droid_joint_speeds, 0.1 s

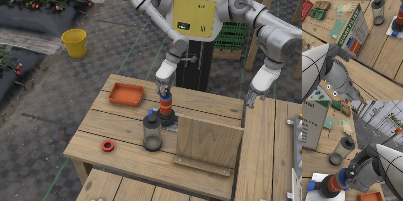R joints 123 32 -114 107 -98 68 -57, 550 -27 216, -1 0 -100, 91 -42 0, 25, tips 15 29 134, 26 71 135, 7 70 135, -11 47 60. L joints 64 71 -33 107 92 -103 19, 591 363 351, -33 21 -92, -80 44 40, 104, tips 9 10 133, 26 -112 135, 6 -113 135, -11 -43 72. Torso joints 718. Base. Camera 1483 216 1186, -65 -22 -73, -30 95 -2

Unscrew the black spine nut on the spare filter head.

[-0.17, 0.64, 0.02, 0.36, -0.74, -1.16, -1.57, 0.90, 0.001, -0.006, 0.010, 0.000, 0.000, 0.000, 0.000, 0.000, 0.000, 0.000, 0.000, 0.000, 0.00, 0.00, 0.00, 0.00, 0.00, 0.00, 0.00, 0.00, 0.000, 0.000, 0.000, 0.000, 0.000, 0.000, 0.000, 0.000, 0.000, 0.000, 0.000, 0.000, 0.001, 0.000, 0.000, 0.00]
